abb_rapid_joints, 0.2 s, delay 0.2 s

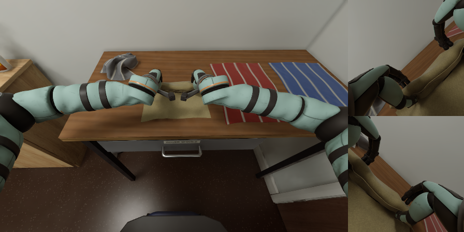R joints 78 48 -63 108 43 -86 107, 640 -83 146, 40 8 -91, 92 0 40, 26, tips 12 20 105, 18 59 105, 4 59 105. L joints 86 46 -71 105 44 -86 115, 641 58 147, 41 -9 -91, -91 0 -41, 27, tips 12 -19 104, 18 -59 105, 4 -59 106. Torso joints 146. Base. Head 0 39. Camera 213 0 523, 59 0 -81, 0 -100 0
T_ROB_R: MoveAbsJ [77.8,48.3,-62.5,107.6,43.0,-86.3,107.3], vmax, fine, tool0;
T_ROB_R: g_MoveTo 26.1;
T_ROB_R: Set_thumb [12.4,20.2,104.6];
T_ROB_R: Set_index [18.1,58.9,105.2];
T_ROB_R: Set_middle [3.7,59.1,104.8];
T_ROB_L: MoveAbsJ [85.6,46.5,-71.5,105.3,44.3,-86.2,114.8], vmax, fine, tool0;
T_ROB_L: g_MoveTo 27.5;
T_ROB_L: Set_thumb [12.4,-19.4,104.3];
T_ROB_L: Set_index [17.7,-59.4,105.3];
T_ROB_L: Set_middle [3.6,-59.5,105.5];
Set_torso [145.6];
Set_base [0.0,0.0,0.0];
Set_head [-0.1,39.0];

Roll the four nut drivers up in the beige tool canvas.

T_ROB_R: MoveAbsJ [80.2,48.9,-62.2,106.7,53.2,-88.0,105.5], vmax, fine, tool0;
T_ROB_R: g_MoveTo 32.7;
T_ROB_R: Set_thumb [12.4,17.0,104.5];
T_ROB_R: Set_index [18.1,62.6,105.3];
T_ROB_R: Set_middle [3.7,62.6,104.9];
T_ROB_L: MoveAbsJ [87.4,46.8,-70.5,104.1,54.2,-86.5,111.5], vmax, fine, tool0;
T_ROB_L: g_MoveTo 33.6;
T_ROB_L: Set_thumb [12.4,-16.5,104.3];
T_ROB_L: Set_index [17.7,-62.4,105.3];
T_ROB_L: Set_middle [3.6,-62.5,105.6];
Set_torso [147.1];
Set_base [-0.2,0.0,0.0];
